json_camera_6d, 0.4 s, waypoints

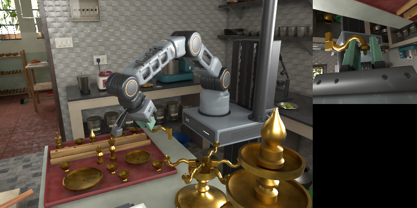R -30 65 821, 35 62 70, -85 -11 52, 21. Base. Camera 528, -3 -95 -31
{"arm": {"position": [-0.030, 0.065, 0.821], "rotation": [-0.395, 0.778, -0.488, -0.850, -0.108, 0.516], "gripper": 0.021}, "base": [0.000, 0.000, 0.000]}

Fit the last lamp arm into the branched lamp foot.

{"arm": {"position": [0.072, 0.081, 0.792], "rotation": [-0.734, 0.670, -0.110, -0.359, -0.246, 0.900], "gripper": 0.000}, "base": [0.000, 0.000, 0.001]}
